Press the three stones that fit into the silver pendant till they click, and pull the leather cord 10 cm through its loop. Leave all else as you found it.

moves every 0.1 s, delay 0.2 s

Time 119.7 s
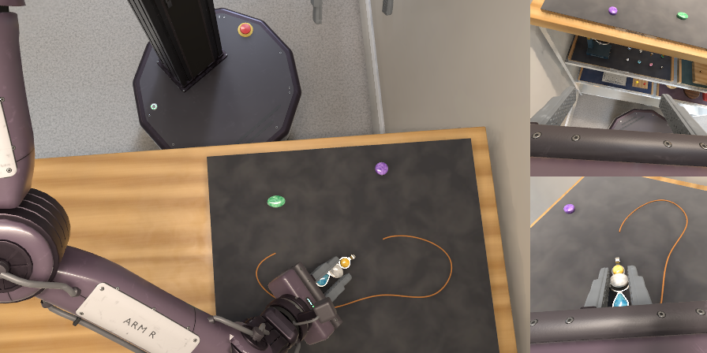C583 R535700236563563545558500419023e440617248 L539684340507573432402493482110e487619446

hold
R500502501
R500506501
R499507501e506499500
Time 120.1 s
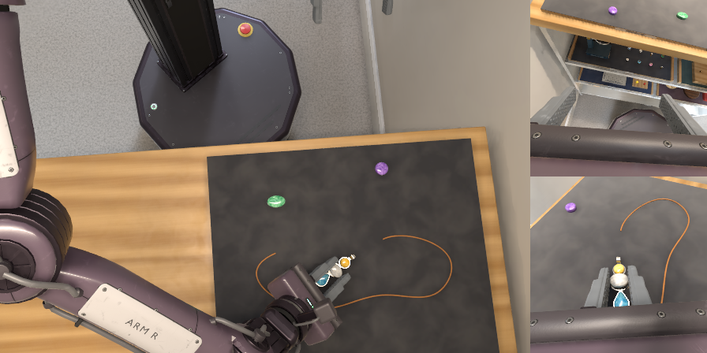C583 R535700236563563546559500419023e441616248 L539684340507573432402493482110e487619446

R499506501e505498499
R500505501e505499500
R500506502e505501501
R499506502e504502501
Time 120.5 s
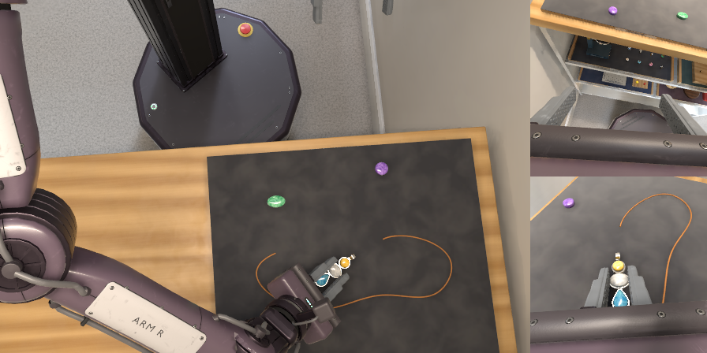C583 R535703236563563546559500419023e443616248 L539684340507573432402493482110e487619446

Re503501500
hold
hold
hold
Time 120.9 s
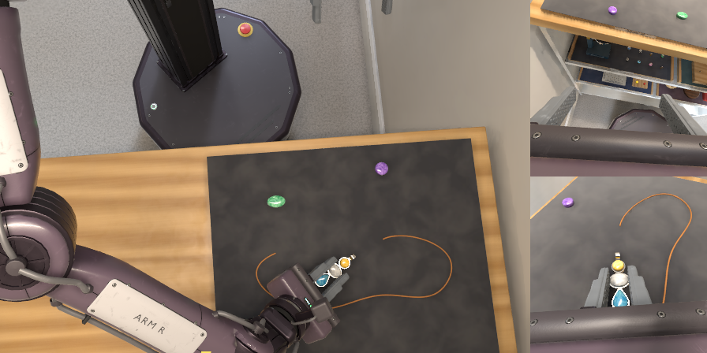C583 R535703236563562546559500419023e443616248 L539684340507573432402493482110e487619446

R499503501
R499501501
R499498501
R499495501
hold
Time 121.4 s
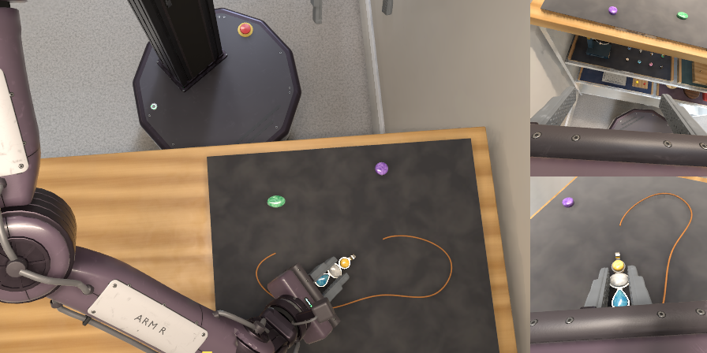C583 R535703236563563546559500419023e443615247 L539684340507573432402493482110e487619446

hold
hold
hold
R500501501
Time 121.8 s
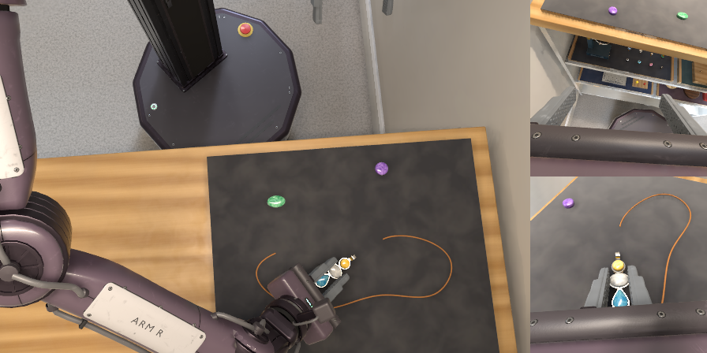C583 R535702236563563545559500419023e442615247 L539684340507573432402493482110e487619446

R500503501500499500514
R500502502500499500507
hold
hold
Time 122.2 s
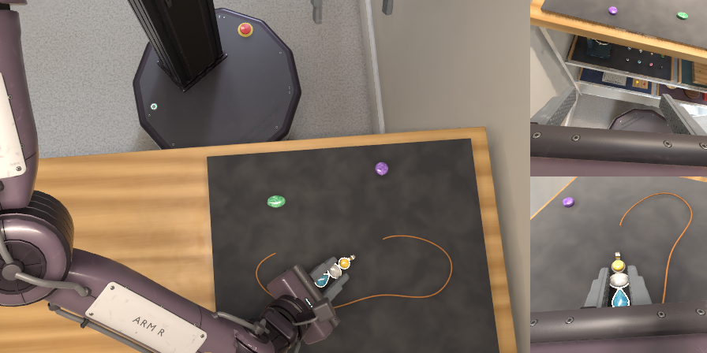C583 R535703236562563546559501419023e443615247 L539684340507573432402493482110e487619446

hold
hold
hold
hold
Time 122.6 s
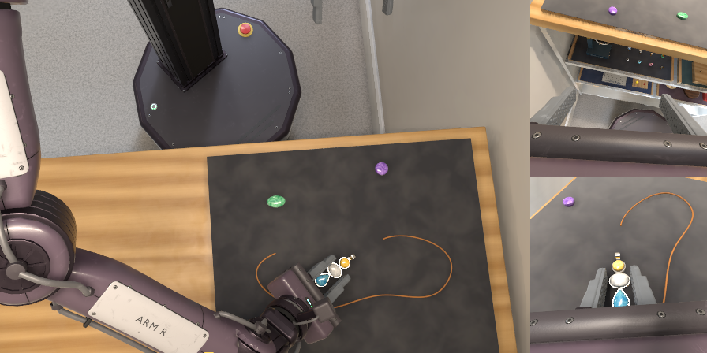C583 R535703236562563546559500419030e443615247 L539684340507573432402493482110e487619446

R496486501498499502500
R492475501496497504500
R486477501493494508500
R481487502491491511470
R480494501490490512500
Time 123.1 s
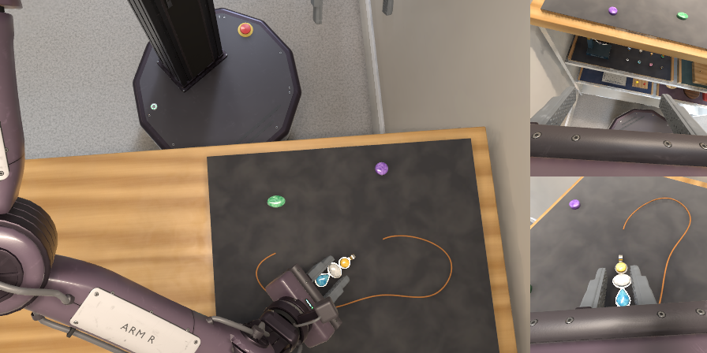C583 R531696236556570545563500422030e438609245 L539684340507573432402493482110e487619446

R479499501490491512500
R479500501489491511500
R478500501488490511500
R478500501488491511500
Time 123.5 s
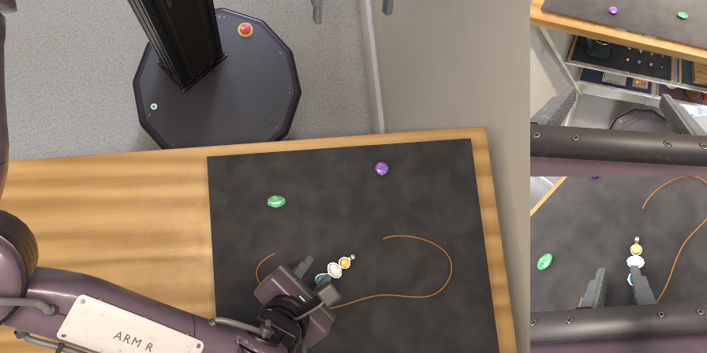C583 R522695236536585539573500432030e438602242 L540684340507573432402493482110e487619446

R478501501488491510500
R478502501487491509500
R479502501487491509500
R479503501487491509500
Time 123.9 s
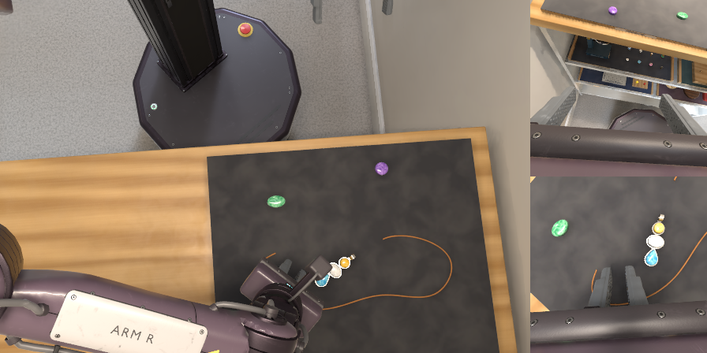C583 R512696236518595525582499443003e437597241 L539684340507573432402493482110e487619446

R478506501486491509510
R479508501486491507500
R481509501488492506500
R488505501493495504500
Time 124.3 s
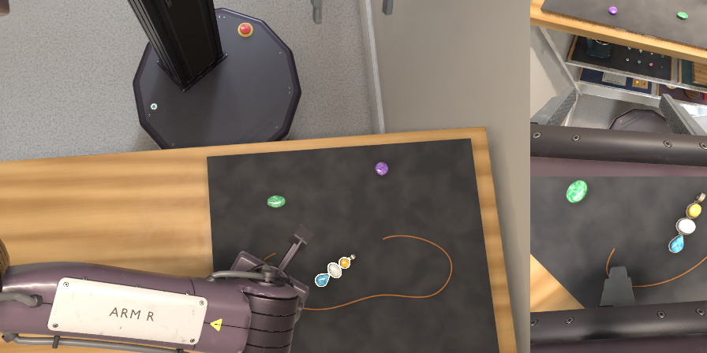C583 R503699236504600506589499455000e436595241 L539684340507573432402493482110e487619446

hold
hold
hold
hold
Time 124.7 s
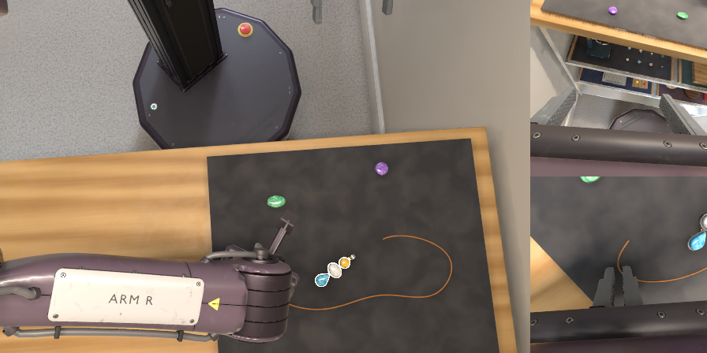C583 R500700236500600500591500459010e436595241 L539684340507573432402493482110e487619446

hold
R499508501500497500500
R499516501500495500500
R500516501500496500500
R500510500
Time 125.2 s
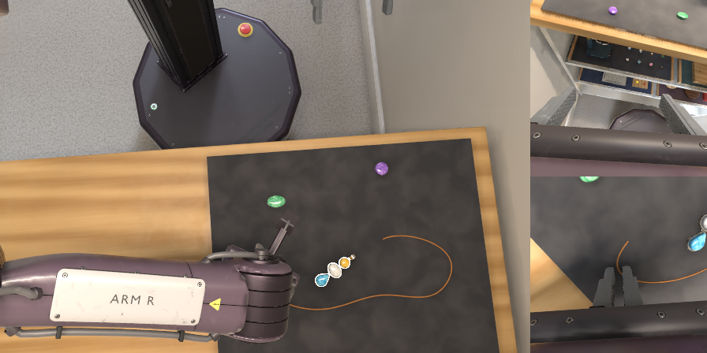C583 R500703236500600500592500462010e437596241 L539684340507573432402493482110e487619446

R500505501
hold
hold
R499500502500500500496
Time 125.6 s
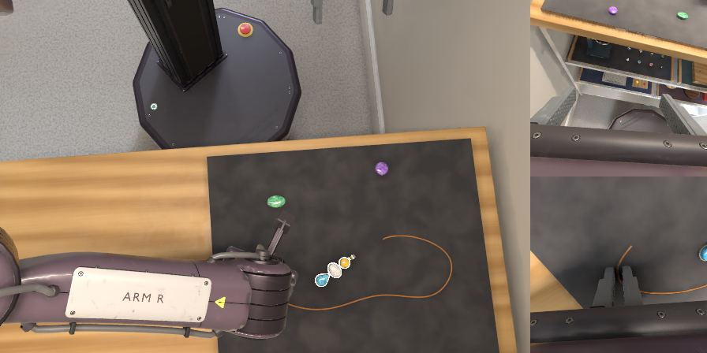C583 R500707236500600500593500464010e438598241 L539684340507573432402493482110e487619446

hold
hold
hold
R500500501
hold
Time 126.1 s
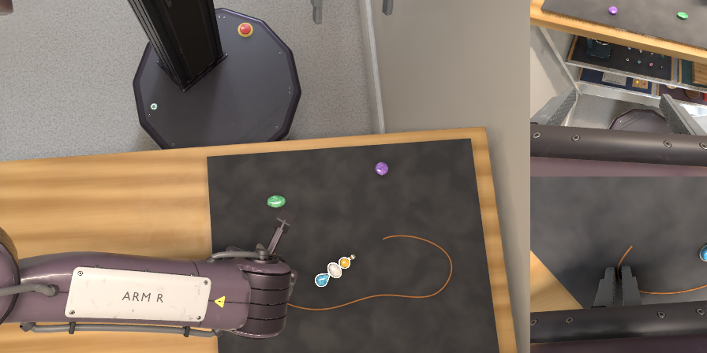C583 R500707236500600500593500464002e438598241 L539684340507573432402493482110e487619446

hold
hold
R502488502500504500500 L503500489498502499500
R506476503501509499500 L506500475496505498500
R509477504502514499500 L508499464495508498500
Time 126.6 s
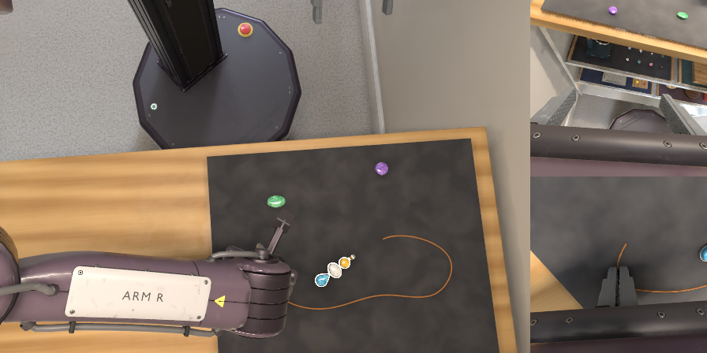C583 R500705236500600500593500462002e438597241 L540685338506572431402493484110e489621445

R511485506502517499500 L510500459494509498500e534542478
R512492507502518499500 L511500456493510498500e534541472
R511496506502518498500 L510499455492510498500e538536471
R511498506502518498500 L510499455492510498500e549529475
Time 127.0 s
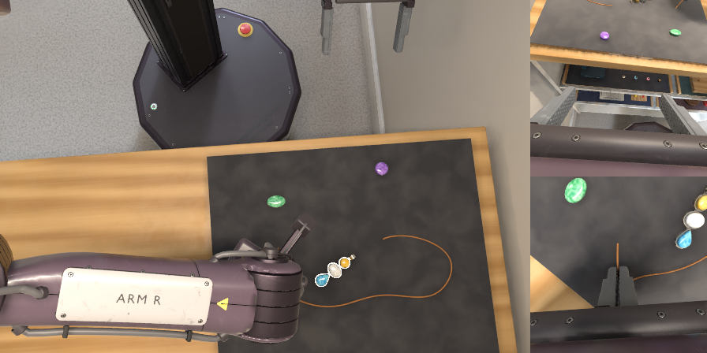C583 R505698238502600503581500441002e438596241 L544685320499566425400495497110e502638436

R511498506502519498500 L510499456492510499500e549524473
R511498506502519498500 L510499457493510499500e548519470
R510499506501518498500 L510500458493509499500e546514470
R511499505501518497500 L509500466494507499500e534509472
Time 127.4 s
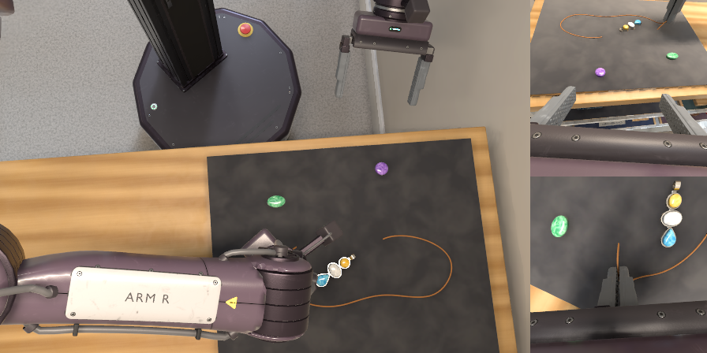C583 R510697240506600505560500420002e439598241 L549685300488557419401498513110e523649424

R510499506501518497500 L506499476495506500500e525505479
R510499506501518497500 L501498488e516502489
R510499506501518497500 L500499498
R510499506501519497500
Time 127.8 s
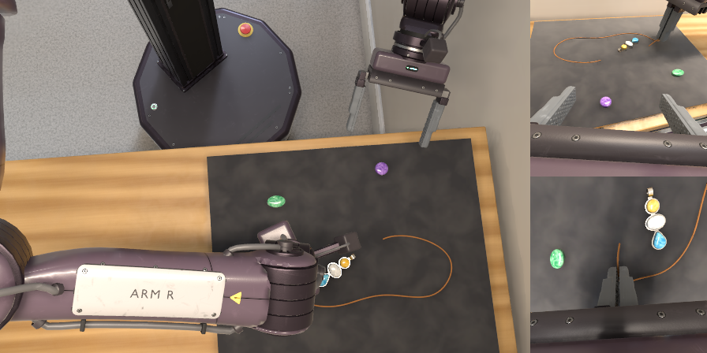C583 R515697242511599504536500407002e439600242 L552685288481552417402500522110e535651416

R510499505500519498500 L500499501
R511499505500518498500
R510499505500518497500
R510499505500518497500
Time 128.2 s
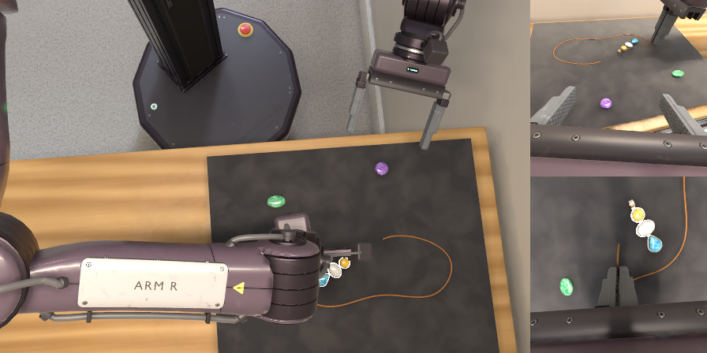C583 R520697244516599501508500400002e440603242 L552685288481552416402500522110e535651416

R509499505500518497500
R509500506499518497500
R509500505499518497500
R509501505499518497500
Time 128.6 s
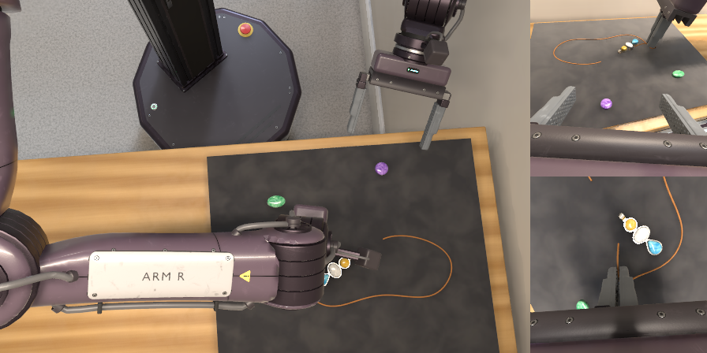C583 R524697246520598496480500402002e440605243 L552685288481552416402500522110e535651416

R510502506499518498500
R510502506499518498500
R509503505498519497500
R508505505498519498500
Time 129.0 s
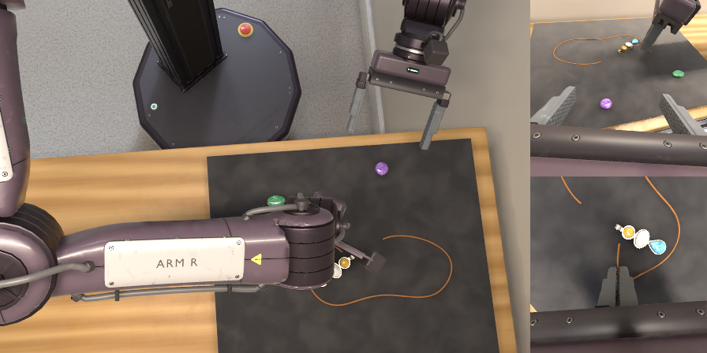C583 R529698248521597489454500411002e444609245 L552685288481552416402500522110e535651416

R508506506498518498500
R508508505498518498500
R508508505498517498500
R505505504499510499500
